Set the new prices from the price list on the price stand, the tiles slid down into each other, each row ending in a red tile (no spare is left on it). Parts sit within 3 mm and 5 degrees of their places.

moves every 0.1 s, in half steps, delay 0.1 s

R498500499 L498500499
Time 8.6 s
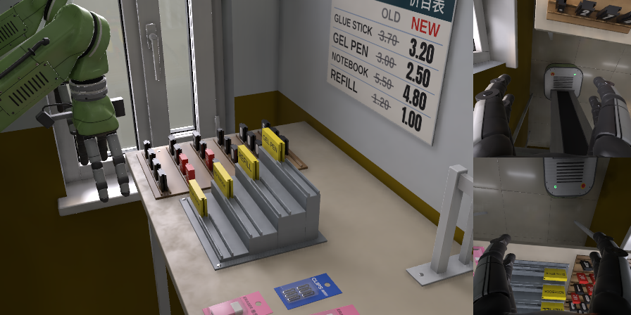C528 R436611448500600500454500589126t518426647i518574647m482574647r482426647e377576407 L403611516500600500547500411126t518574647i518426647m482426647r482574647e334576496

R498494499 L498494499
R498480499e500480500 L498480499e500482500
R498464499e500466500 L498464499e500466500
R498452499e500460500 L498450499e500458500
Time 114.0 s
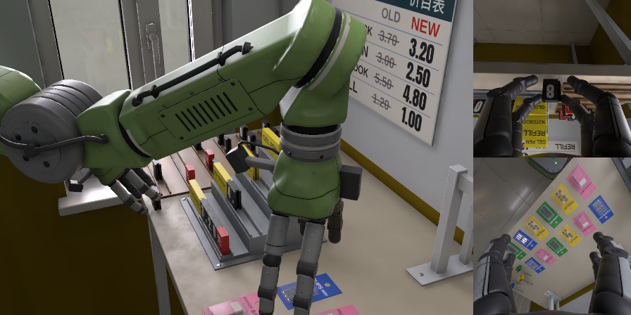C528 R516594362500600500538500592126t518426647i518574647m482574647r482426647e447559381 L448639475555581521464500593045t519531647i518470646m482476650r482523649e338588475

hold
Lm500506499r500494499
Lm500501500r500499500
Lt500501500i500499500m500499500r500501500
Lt500502500i500498500m500499500r500502500
L497496501t500503500i500497500m500498499r500502499
L497488501t500504500i500496500m500497499r500503499
L499478502501500498500t500502500i500498500
L500474500t500499500i500499500m500495499r500505499
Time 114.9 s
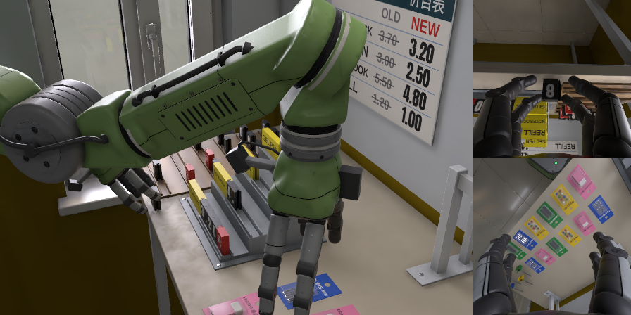C528 R516594362500600500538500592126t518426647i518574647m482574647r482426647e447559381 L448638475555581521464500593051t519534647i518467646m482475649r482525649e338588475

L500478500503504502500t500497500i500502500m500494498r500507498
L499486502506508506500t500496500i500503501m500496499r500505499
L498492503508510510500i500503500m500498499r500502499
L498496503509514511500
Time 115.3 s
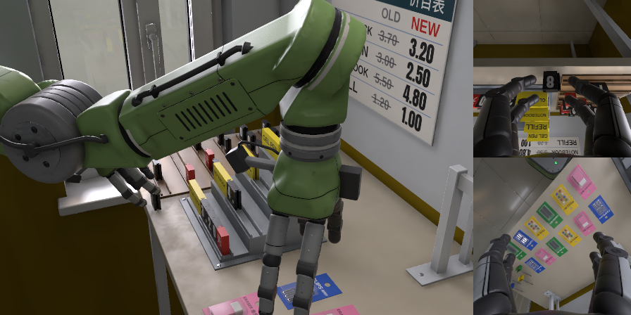C528 R516594362500600500538500592126t518426647i518574647m482574647r482426647e447559381 L448634475553582521468496595047t519531647i518468647m482469647r482531647e339588475

L499496504512518515500
L499496504514522519500m500501500
L499496504516524520500
L498496506516524520500
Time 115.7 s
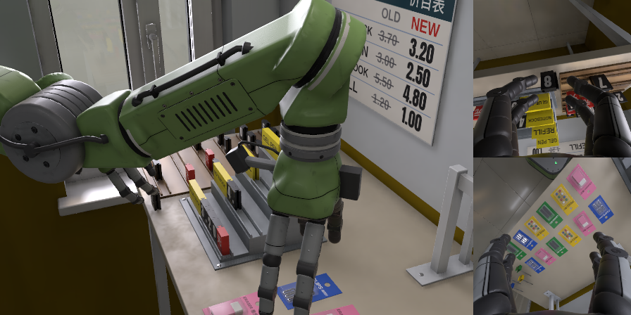C528 R516594362500600500538500592126t518426647i518574647m482574647r482426647e447559381 L448633476546586522484484597045t519530647i518469646m482469647r482531647e343589473

L498496506515524522500
L501496506513526520500
L501496506513526520500
L501494506513526520500
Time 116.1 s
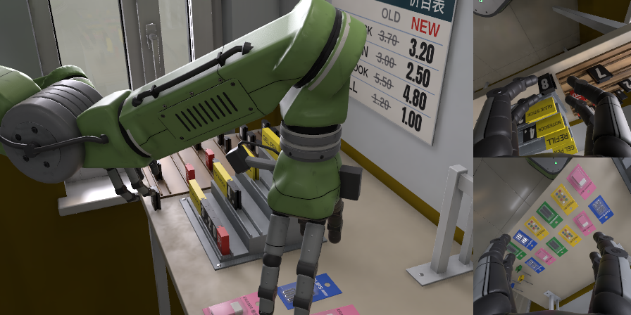C528 R516594362500600500538500592126t518426647i518574647m482574647r482426647e447559381 L448633477538590523506473596045t519530647i518469646m482470647r482531647e350590472

L501496506512526522500
L501494506510526521500
L501496506510526521500
L501496506510526521500
